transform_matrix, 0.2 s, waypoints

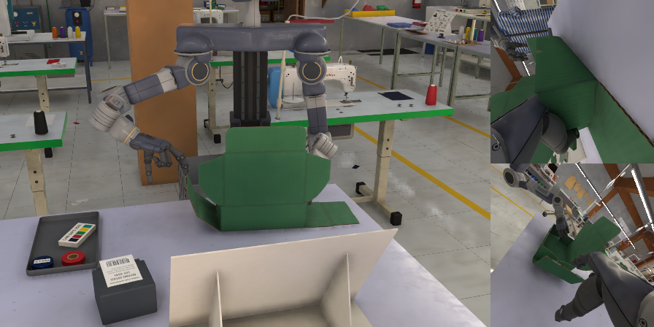R 531 -269 152, 13 27 -95, 7 96 28, 93, tips 15 -6 124, 24 102 125, 6 103 125, -10 40 66, -21 39 59. L 532 123 40, 85 9 -52, -11 99 0, 0, tips 18 -40 106, 19 -53 108, 6 -45 63, -10 -43 56, -22 -42 51. Base. Camera 1942 -94 732, -93 3 -36, 4 100 0
right matrix: -0.990 0.066 0.126 0.531 0.098 0.958 0.269 -0.269 -0.104 0.278 -0.955 0.152; gripper: 0.093; thumb: 0.015 -0.006 0.124; index: 0.024 0.102 0.125; middle: 0.006 0.103 0.125; ring: -0.010 0.040 0.066; little: -0.021 0.039 0.059
left matrix: -0.517 -0.106 0.849 0.532 -0.056 0.994 0.090 0.123 -0.854 -0.001 -0.520 0.040; gripper: 0.000; thumb: 0.018 -0.040 0.106; index: 0.019 -0.053 0.108; middle: 0.006 -0.045 0.063; ring: -0.010 -0.043 0.056; little: -0.022 -0.042 0.051
base: 0.000 0.000 0.000

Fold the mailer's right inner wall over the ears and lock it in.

right matrix: -0.991 0.059 0.123 0.532 0.090 0.959 0.270 -0.278 -0.102 0.278 -0.955 0.145; gripper: 0.088; thumb: 0.015 -0.001 0.125; index: 0.024 0.098 0.126; middle: 0.006 0.100 0.125; ring: -0.010 0.040 0.065; little: -0.021 0.040 0.059
left matrix: -0.460 -0.089 0.883 0.539 -0.043 0.996 0.078 0.119 -0.887 -0.002 -0.462 0.033; thumb: 0.019 -0.055 0.095; index: 0.022 -0.038 0.097; middle: 0.006 -0.044 0.062; ring: -0.011 -0.042 0.056; little: -0.022 -0.041 0.051
